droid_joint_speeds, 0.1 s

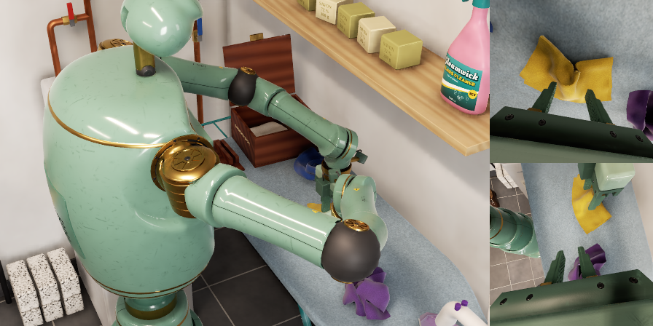R joints 105 67 -122 128 -106 52 -51, 373 -208 1008, 13 43 -89, 99 3 15, 26. L joints 74 -1 -90 69 102 -99 103, 460 -53 923, 0 -1 -100, 3 -100 1, 55. Torso joints 403. Base. Camera -268 -1173 2016, 33 75 -58, 91 -41 -1

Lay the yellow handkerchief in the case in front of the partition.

[0.00, 0.01, 0.00, 0.00, 0.00, 0.00, 0.00, 0.77, -0.12, -0.05, -0.03, -0.15, -0.15, 0.13, -0.16, 0.47, 0.000, 0.000, 0.000, 0.00]
